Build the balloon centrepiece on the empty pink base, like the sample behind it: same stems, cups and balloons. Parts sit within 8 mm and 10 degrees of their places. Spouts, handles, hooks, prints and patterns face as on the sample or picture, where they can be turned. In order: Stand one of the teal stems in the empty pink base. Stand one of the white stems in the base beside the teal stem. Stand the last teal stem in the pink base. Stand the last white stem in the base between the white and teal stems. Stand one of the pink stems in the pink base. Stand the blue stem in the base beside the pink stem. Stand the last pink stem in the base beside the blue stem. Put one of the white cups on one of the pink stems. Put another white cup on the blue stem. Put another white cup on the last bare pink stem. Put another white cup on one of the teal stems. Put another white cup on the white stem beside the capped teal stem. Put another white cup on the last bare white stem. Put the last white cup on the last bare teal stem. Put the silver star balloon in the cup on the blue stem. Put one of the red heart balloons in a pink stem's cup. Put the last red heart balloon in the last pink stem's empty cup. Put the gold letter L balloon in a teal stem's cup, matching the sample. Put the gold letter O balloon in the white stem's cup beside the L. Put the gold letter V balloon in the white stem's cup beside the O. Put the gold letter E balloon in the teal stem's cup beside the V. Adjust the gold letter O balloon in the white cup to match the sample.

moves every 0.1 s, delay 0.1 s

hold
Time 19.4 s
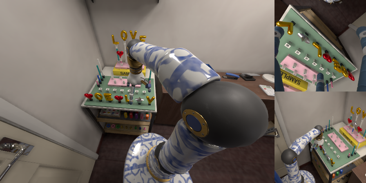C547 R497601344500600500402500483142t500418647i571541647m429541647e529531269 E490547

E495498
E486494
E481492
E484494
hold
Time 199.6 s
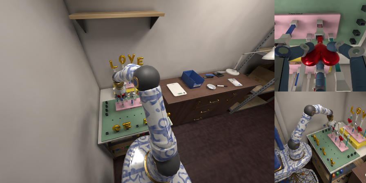C545 R463653386494598520404489527031t500478645i520512645m478512646e506550316 E486545

R500512499501500500500t499506497i490498496m515493493
R500512500t499508497i488496495m517492492
Rt499509496i486496494m519491491
R500504499t499509496i485496494
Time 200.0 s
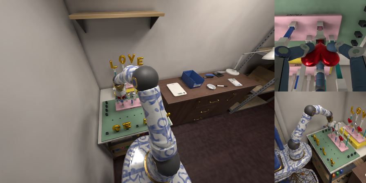C545 R463658386494597522404488527029t500479645i519511645m479513645e505551317 E486545

Rt499507497i486499495m517490492
Rt499507497i487500495
Rt499505498i491498497m513492495
R500501500t500502499i497500499m505497498
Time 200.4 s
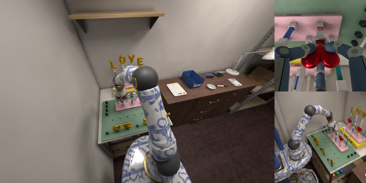C545 R463658386494597522404488527027t500481644i517510644m479513645e505551317 E486545

Rt500499500i501500500m500501500
R500500500t500499500m499500500
Rt500498500i502501500m499500500
R500498499t500498500m499500500
R500496499t500492501i506504501m496502500
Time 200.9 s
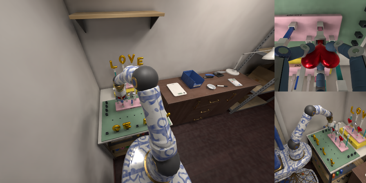C545 R463658386494597522404489527031t500480644i519510644m476515646e505551317 E486545

R500489500t500487501i508506501m493504500
R500481500t500489502i508506502m493503501
R500475500m497501500
R501473498i503502501m500499501
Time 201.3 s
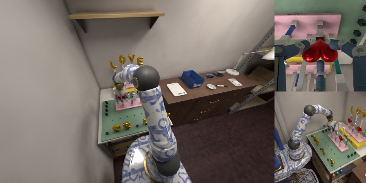C545 R463654386494598521404489527050t500467646i527515646m470518646e506549315 E486545

R509479490499496499500i502501500m501499500
R519489480498493498500
R528499471498492498500
R533506465498491498500
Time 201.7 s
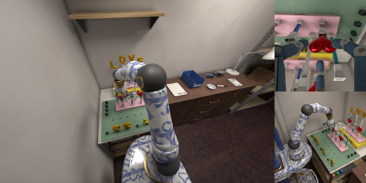C545 R467645381495598520403490522053t500465646i530517646m470517646e511544309 E486545

R535509464498491498500
R536511464497491498500
R537512465497491498500
R538511467497490498500
